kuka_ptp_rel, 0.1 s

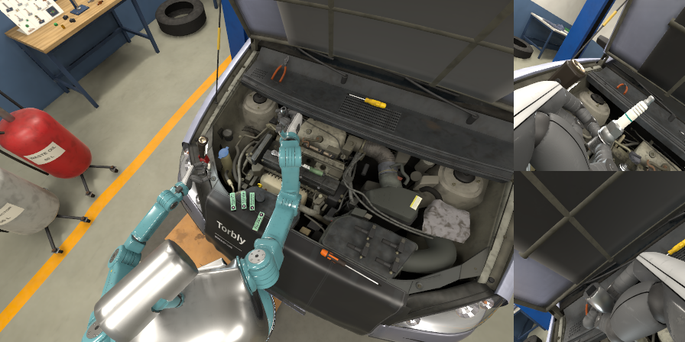R joints 60 39 21 116 18 -97 91, 520 -511 1330, 96 21 -18, 20 -98 -7, 0, tips 9 51 119, 19 38 118, 6 47 62. L joints 63 5 -61 84 43 -28 89, 542 -194 1076, -13 -96 -23, -99 13 -1, 2, tips 18 -34 106, 19 -57 108, 7 -45 63. Torso joints 303. Base. Camera -35 -241 2006, 46 -13 -88, -38 -92 -7

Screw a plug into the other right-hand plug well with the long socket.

R: PTP_REL {A1 2.58, A2 -1.08, A3 -2.48, A4 0.12, A5 1.05, A6 -1.81, A7 0.39}
R: GRIP(0.4)
R: SET_index({index_x -1.1, index_y 0.2, index_z 0.3})
L: PTP_REL {A1 -1.69, A2 0.24, A3 0.47, A4 -0.10, A5 -0.63, A6 1.46, A7 0.07}
L: GRIP(0.0)
